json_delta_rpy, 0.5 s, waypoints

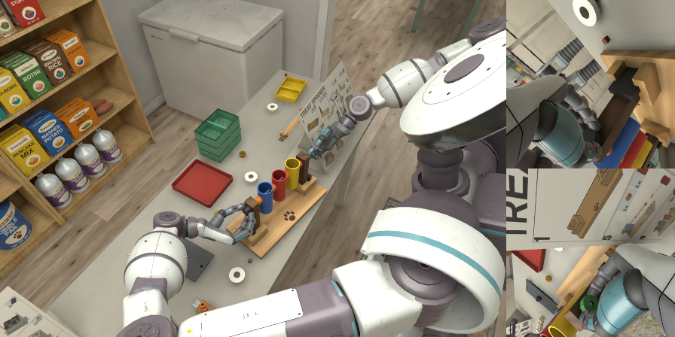R 459 -259 985, 21 98 -1, 27 -7 -96, 10, tips 21 37 153, 24 81 155, 9 54 81. L 527 76 982, -21 -98 0, 85 -18 49, 17, tips 21 -37 153, 34 -73 154, 9 -77 154. Base. Camera 138 541 1907, 38 -53 -76, -84 -53 -6

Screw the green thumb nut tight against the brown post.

{"right": {"position": {"x": 0.0, "y": -0.6, "z": 0.1}, "rotation": {"roll": 3.4, "pitch": 14.9, "yaw": 0.7}, "grip": 0.00, "thumb": {"thumb_x": 3.9, "thumb_y": 23.9, "thumb_z": -7.0}, "index": {"index_x": 3.5, "index_y": -24.1, "index_z": -7.8}, "middle": {"middle_x": 0.0, "middle_y": 1.1, "middle_z": -1.6}}, "left": {"position": {"x": 0.4, "y": 0.7, "z": 0.8}, "rotation": {"roll": -0.1, "pitch": 0.0, "yaw": 0.1}, "grip": 0.02, "thumb": {"thumb_x": 1.0, "thumb_y": -28.0, "thumb_z": -9.9}, "index": {"index_x": -2.1, "index_y": 11.8, "index_z": -4.9}, "middle": {"middle_x": -0.6, "middle_y": 15.9, "middle_z": -6.3}}, "base": {"forward": 0.3, "left": -0.5, "turn_left": 0.0}}
